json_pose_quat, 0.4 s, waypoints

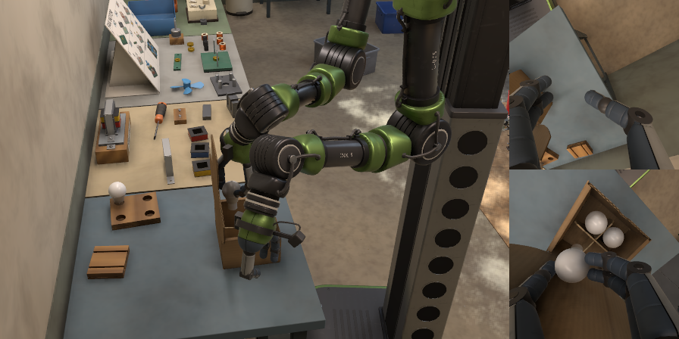R 384 171 973, -2 7 -100, -81 58 6, 37, tips 0 -57 146, 12 -3 139, -12 -3 139. L 340 431 978, 4 0 -100, 39 92 2, 42, tips 0 -3 138, 12 -62 147, -12 -62 147. Base. Camera 303 1170 1734, 4 -82 -57, -100 -5 -1
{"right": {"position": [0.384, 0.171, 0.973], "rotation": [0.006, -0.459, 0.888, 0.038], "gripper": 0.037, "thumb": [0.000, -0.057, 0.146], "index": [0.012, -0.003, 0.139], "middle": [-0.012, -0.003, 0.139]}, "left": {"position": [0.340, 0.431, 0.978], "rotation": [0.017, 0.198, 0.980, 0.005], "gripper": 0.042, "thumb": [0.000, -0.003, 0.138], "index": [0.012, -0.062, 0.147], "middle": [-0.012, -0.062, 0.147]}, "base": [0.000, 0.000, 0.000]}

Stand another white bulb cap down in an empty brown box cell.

{"right": {"position": [0.385, 0.174, 0.955], "rotation": [0.009, -0.460, 0.887, 0.039], "gripper": 0.024, "thumb": [0.000, -0.048, 0.146], "index": [0.012, -0.007, 0.137], "middle": [-0.012, -0.006, 0.137]}, "left": {"position": [0.341, 0.431, 0.978], "rotation": [0.017, 0.200, 0.980, 0.006], "gripper": 0.041, "index": [0.012, -0.063, 0.147]}, "base": [0.000, 0.001, -0.001]}
